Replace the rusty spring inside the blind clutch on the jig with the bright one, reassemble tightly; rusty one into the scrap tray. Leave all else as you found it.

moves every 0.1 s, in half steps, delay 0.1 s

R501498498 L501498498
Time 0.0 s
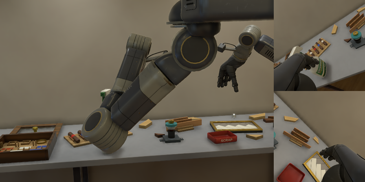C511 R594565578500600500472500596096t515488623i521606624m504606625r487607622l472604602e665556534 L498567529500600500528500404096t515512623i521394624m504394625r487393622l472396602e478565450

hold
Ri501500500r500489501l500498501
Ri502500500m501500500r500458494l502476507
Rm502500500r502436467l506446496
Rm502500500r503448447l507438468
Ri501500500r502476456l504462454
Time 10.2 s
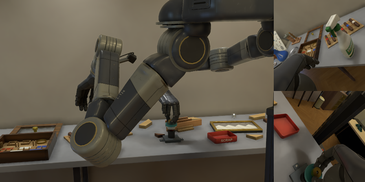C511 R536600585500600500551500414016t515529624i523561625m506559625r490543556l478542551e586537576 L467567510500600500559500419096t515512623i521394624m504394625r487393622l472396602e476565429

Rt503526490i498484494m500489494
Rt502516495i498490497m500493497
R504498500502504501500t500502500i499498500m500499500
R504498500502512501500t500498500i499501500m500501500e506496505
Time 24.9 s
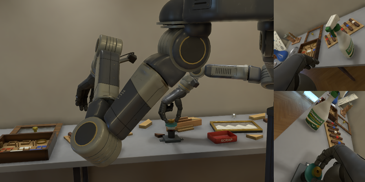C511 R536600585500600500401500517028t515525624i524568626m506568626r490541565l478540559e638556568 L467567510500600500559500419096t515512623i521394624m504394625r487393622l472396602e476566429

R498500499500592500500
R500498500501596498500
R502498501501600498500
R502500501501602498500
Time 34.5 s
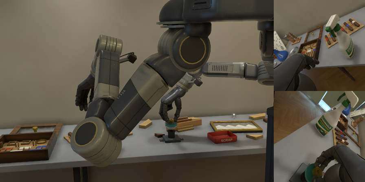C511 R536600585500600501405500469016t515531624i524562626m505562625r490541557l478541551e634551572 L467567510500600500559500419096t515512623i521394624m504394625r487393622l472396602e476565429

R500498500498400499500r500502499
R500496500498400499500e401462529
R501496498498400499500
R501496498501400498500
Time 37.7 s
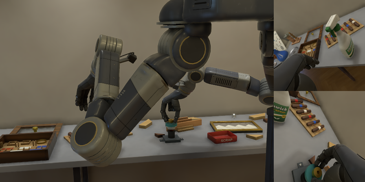C511 R536600585500600499432500574028t515526625i524569626m507568626r490540566l478539559e632568560 L467567510500600500559500419096t515512623i521394624m504394625r487393622l472396602e476565429

R503500499501612498500
R503500499501612498500e392502505
R504502497501600498500
R502500496502560496500
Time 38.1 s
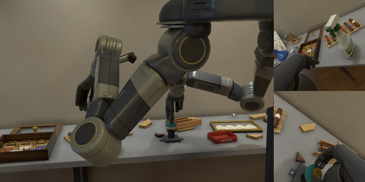C511 R536600586498600500517500599028t515526625i524569626m507568626r490540566l478539559e607572558 L467567510500600500559500419096t515512623i521394624m504394625r487393622l472396602e476565429

hold
hold
hold
R503500499
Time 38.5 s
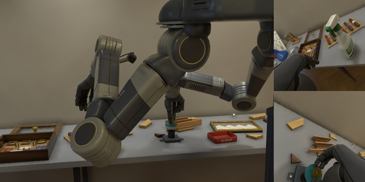C511 R536600585500600501525499597028t515526625i524569626m507568626r490540566l478539559e604572558 L467567510500600500559500419096t515512623i521394624m504394625r487393622l472396602e476566429

hold
R502500501
R502502501
hold
hold
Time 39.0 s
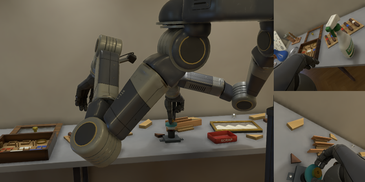C511 R536600586500600501525499597028t515526625i524569626m507568626r490540566l478539559e604572558 L467567510500600500559500419096t515512623i521394624m504394625r487393622l472396602e476566429

Rt500501500i500497500m500498500
Rt500506500i500493500m500494500
R504498497
R504498497497498501500t500501500i499493500m500494500
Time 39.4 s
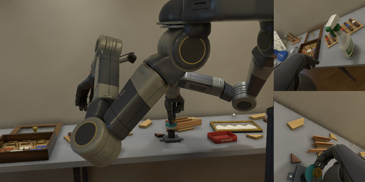C511 R536600586500600500525499597022t515527625i524564626m507565626r490540566l478539559e604572558 L467567510500600500559500419096t515512623i521394624m504394625r487393622l472396602e476566429

Rt500502499i499497499m500498499
R503498499500496500500t500509498i499494498m499495498r500500499
R501498498500488500500t501517495i499492497m499493497r500500497l501501498
R501498498500472500500t501518495i499491497m499492497
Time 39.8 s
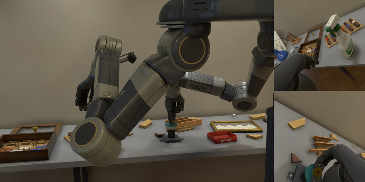C511 R536600585500600500522500598019t515529625i524562626m506563626r490540565l478539559e605572558 L467567510500600500559500419096t515512623i521394624m504394625r487393622l472396602e476566429

R503498499500452500500t501514496i499493498m500494497r500500497l501501497e547500504
R502498501500424500500r500500497
R502498501500402500500t501514496i498492498m500493497r500500497l500500498e592496501
R503498499499394502500t501515495r500500497l500500498
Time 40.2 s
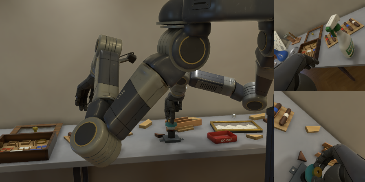C511 R536600585501600499467501594017t515530624i524561626m506562625r490540561l479540555e620572559 L467567510500600500559500419096t515512623i521394624m504394625r487393622l472396602e476566429

R503498499499394502500t501517495i498491497m500492497r500500497l500500498e586472509
R501498498501396503500t501519494i498490496l500501498
R503500499499400502500r500501498l500501498
R502500501499404502500r500501498l500501498
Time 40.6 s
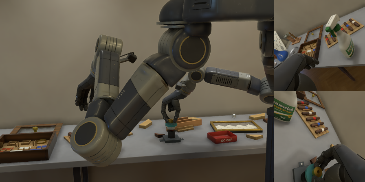C511 R536600585501600500410501543016t515530624i524561625m506562625r490540558l479541553e635564562 L467567510500600500559500419096t515512623i521394624m504394625r487393622l472396602e476566429

R502498501499406502500t501518494m499491496
R502498501497406501500
R500498500497404501500r499501499l500501499
R500496500499400502500
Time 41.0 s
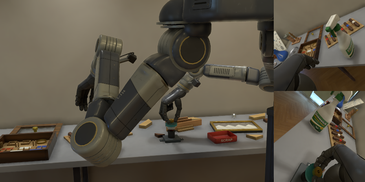C511 R536600585501600500404501473016t515530624i524562625m505562625r490541557l478542551e633555570 L467567510500600500559500419096t515512623i521394624m504394625r487393622l472396602e476566429

R500496500499396502500
R501496498500394500500r500502499e407456538
R501496498500392500500
R501496498500392500500
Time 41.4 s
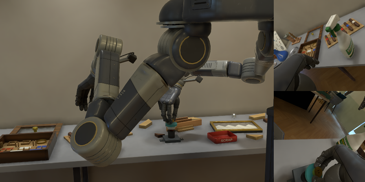C511 R536600586500600500452500412016t515530624i524562625m505562625r490543556l478542551e614547578 L467567510500600500559500419096t515512623i521394624m504394625r487393622l472396602e476565429

R501496498500392500500e383454510
R499496497500392500500
R501496498500392500500
R501494498500408500500e421466485
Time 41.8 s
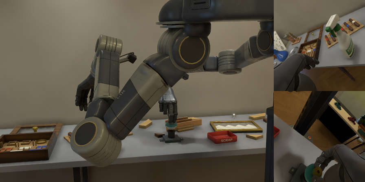C511 R536600586500600500521500402016t515530624i524562625m505562625r490543556l478542551e596540578 L467567510500600500559500419096t515512623i521394624m504394625r487393622l472396602e476565429

R501492498501450498500
hold
R503498499
hold
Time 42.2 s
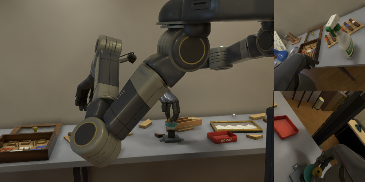C511 R536599585500600500551500414016t515530624i524562625m505562625r490543556l478542551e586535576 L467567510500600500559500419096t515512623i521394624m504394625r487393622l472396602e476566429

hold
R503486499
R505472498500502500500t500518495
R514460493500508500500
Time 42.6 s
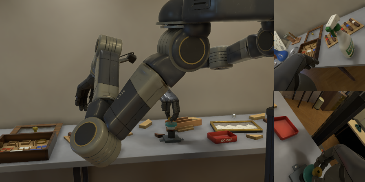C511 R536597586500600500550500414016t515530624i524562625m505562625r490543556l478542551e586535577 L467567510500600500559500419096t515512623i521394624m504394625r487393622l472396602e476566429

R524458487499512502500e540486519
R542472480499516502500e566478524
R561490473500518500500e584478524
R578512466500520500500e600484518
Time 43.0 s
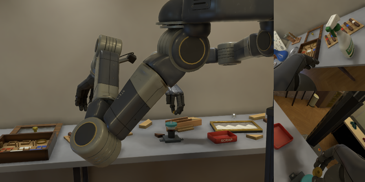C511 R542590582500600500542500409016t514530624i524561625m505562625r490543556l478542551e596532581 L467567510500600500559500419096t515512623i521394624m504394625r487393622l472396602e476566429

R584532462500524500500e605502507
R571558467498528499500e589530493
R549580476498528499500e562546485
R526592488498524499500e533550482
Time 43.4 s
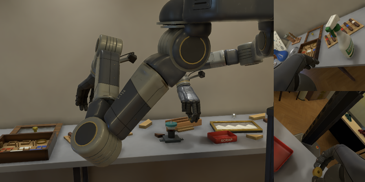C511 R558600575500600500524500403016t514530624i524561625m505562625r490543556l478542551e618532582 L467567510500600500559500419096t515512623i521394624m504394625r487393622l472396602e476566429

R509592495500520500500e510550483
R501570498500514500500e501546483
R501544498500508500500
R501528498
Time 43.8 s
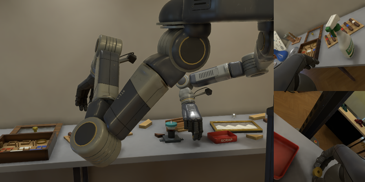C511 R560618574500600499510499400016t514530624i524561625m505562625r490543556l478542551e622545578 L467567510500600500559500419096t515512623i521394624m504394625r487393622l472396602e475566429

R503522499
R503512499
hold
hold
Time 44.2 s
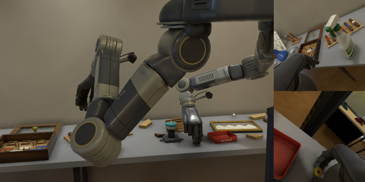C511 R560620574500600500510500400016t514530624i524561625m505562625r490543556l478542551e621546578 L467567510500600500559500419096t515512623i521394624m504394625r487393622l472396602e475566429

hold
R503506499500502500500t500509498i499495499m500496499
Rt500499500i500499500m500499500
Rt500498500i500502500m500501500
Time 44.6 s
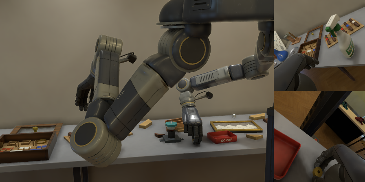C511 R560620574500600501509501400017t514530624i524561625m505563625r490543556l478542551e622546578 L467567510500600500559500419096t515512623i521394624m504394625r487393622l472396602e475566429

R502504501t500497500i500503500m500503500
R502486501497502501500t500496500i500505500m500504500
R503462499497506501500t501492500i500509500m500508500r500499502l500499501
R501430498500510500500t501485500i500516500m500515500r500496503l501498505e520468509
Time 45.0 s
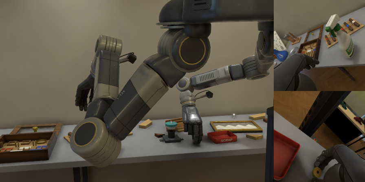C511 R560616574500600499507499400027t514525624i524567625m505567625r490543556l478542551e623545578 L467567510500600500559500419096t515512623i521394624m504394625r487393622l472396602e475566429

R498406499500514500500t501485500i500516500m501515500r500499505l500499503e521458512
R487400505500516500500r500499504l501498505e509458513
R470408512500518500500r500500506l500500503e491462514
R444430525500518500500t500499500l500500503e460470515
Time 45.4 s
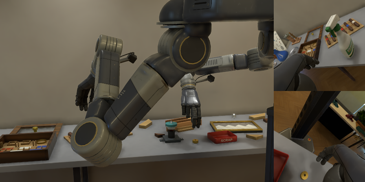C511 R557596576500600500495500400056t515511624i524582625m506582625r490541562l478540556e626536581 L467567510500600500559500419096t515512623i521394624m504394625r487393622l472396602e476566429

R427454534500518500500r500500504l500500502e434480513 L500500500
R422476534500516500500r500500502e425486509
R431494530500514500500e429488505
R450514523500512500500l501500501
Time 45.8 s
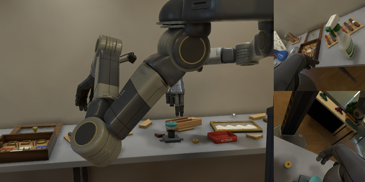C511 R540590583501600499483499402056t515511624i524583625m506582625r490540566l478540558e611532583 L467567510500600500559500419096t515512623i521394624m504394625r487393622l472396602e476565429

R469532514502510501500
R486546507502510501500l500499501
R497550501501508503500l500499501
R501544498
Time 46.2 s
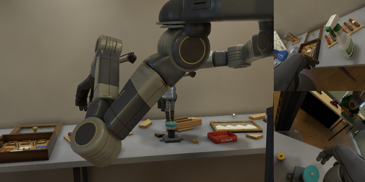C511 R536599585500600499475500403056t515511624i524583625m506582625r490540566l478539559e607537581 L467567510500600500559500419096t515512623i521394624m504394625r487393622l472396602e476566429

R503530499
R503516499
hold
hold
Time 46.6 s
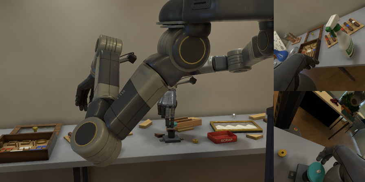C511 R536604585500600500475500403056t515511624i524583625m506582625r490540566l479539560e606539580 L467567510500600500559500419096t515512623i521394624m504394625r487393622l472396602e476566429

hold
hold
R501498498
R501496498
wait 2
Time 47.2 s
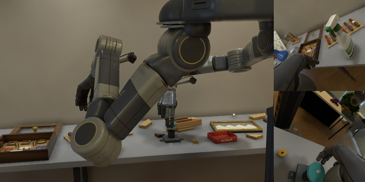C511 R536603585500600500475500403056t515511624i524583625m506582625r490540566l479539560e606539580 L467567510500600500559500419096t515512623i521394624m504394625r487393622l472396602e476566429

hold
R503500499500502500500t500505500i500495500m500495500
hold
Rt500505500i500495500m500495500
R502500496500498500500t500504500i500495500m500495500
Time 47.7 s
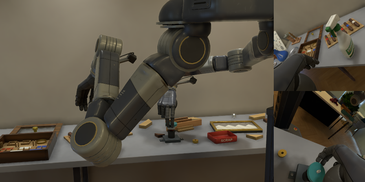C511 R536603586500600500474500403048t515515624i524578625m506578625r490540566l479539560e606539580 L467567510500600500559500419096t515512623i521394624m504394625r487393622l472396602e476566429

Rt500504500i500495500m500495500
R501498498500502500500t500499500i500498500m500499500
R503498499500502500500t501504499m500499499l500500499
R503500499500498500500t501508499i499499500m500498499r500500497l501500497
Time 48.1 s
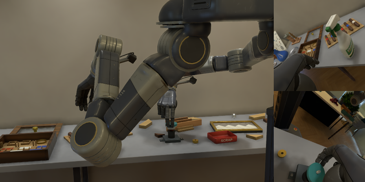C511 R536603585500600500474500403046t515514625i524576626m506576626r490540566l479539560e606539580 L467567510500600500559500419096t515512623i521394624m504394625r487393622l472396602e476566429

hold
R501496498500500500500i499496499m500496499r500500497
R501486498r500500497l500500497
R501474498e502482505
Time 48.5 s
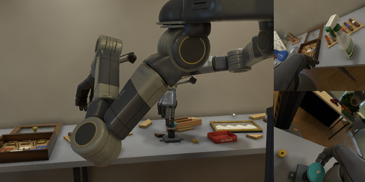C511 R536602585500600500475500403045t515516624i523576625m506576625r490540562l479539556e606539580 L467567510500600500559500419096t515512623i521394624m504394625r487393622l472396602e476566429

R503462499501502498500r500500497
R501454498501504498500i500497500r500501498l500501498
R491452491500506500500
R479456484500508500500
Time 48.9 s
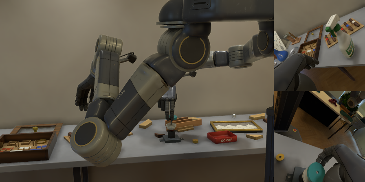C511 R536595585501600500473500404045t515516624i524576625m506576625r490540560l479540554e608535582 L467567510500600500559500419096t515512623i521394624m504394625r487393622l472396602e476566429

R463472472500510500500t499507500r499501499l500501499
R446492459500510500500e469498496
R432508446500510500500e457500493
R425522443500512500500e450508488
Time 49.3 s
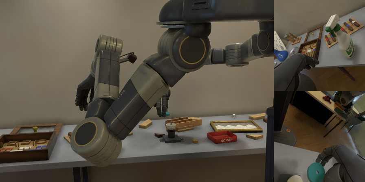C511 R524591576501600500465500406045t514516625i524576625m506576625r490542559l478541553e601533581 L467567510500600500559500419096t515512623i521394624m504394625r487393622l472396602e476565429

R435550450499516502500
R453576463501516503500
R477592478502514501500
R493594492500512500500e488544479
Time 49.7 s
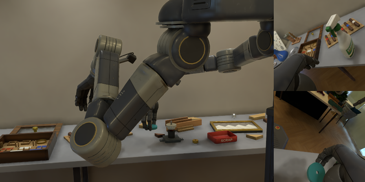C511 R512606568501600500455501411045t514516625i524576625m506576625r490542559l478541553e594541577 L467567510500600500559500419096t515512623i521394624m504394625r487393622l472396602e476566429

R501576498499510502500e494532484
R503552499
R503534499t501507499m500497500
R503522499
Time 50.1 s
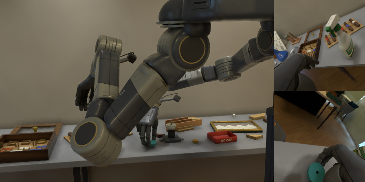C511 R512618568501600500451500413045t514516625i524576625m506576625r490542559l478541553e593546575 L467567510500600500559500419096t515512623i521394624m504394625r487393622l472396602e476565429

R503510499
hold
hold
R503504499500502500500t501505500
Rt500502500i500499500m500499500
